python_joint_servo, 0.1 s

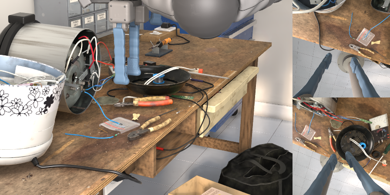R joints 84 36 -83 104 119 -108 80, 524 -121 241, 6 7 -100, 38 -93 -5, 26. L joints 58 51 -60 112 119 -127 98, 477 258 185, 0 0 -100, -3 -100 0, 58. Camera 128 1241 479, 28 -90 -32, -95 -30 0
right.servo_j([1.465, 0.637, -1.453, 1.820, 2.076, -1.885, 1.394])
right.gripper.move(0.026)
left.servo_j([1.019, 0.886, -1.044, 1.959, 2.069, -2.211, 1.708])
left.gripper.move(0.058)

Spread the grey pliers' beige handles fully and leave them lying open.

right.servo_j([1.349, 0.633, -1.404, 1.912, 1.913, -1.782, 1.260])
right.gripper.move(0.019)
left.servo_j([0.973, 0.832, -1.032, 1.948, 2.019, -2.219, 1.523])
left.gripper.move(0.019)
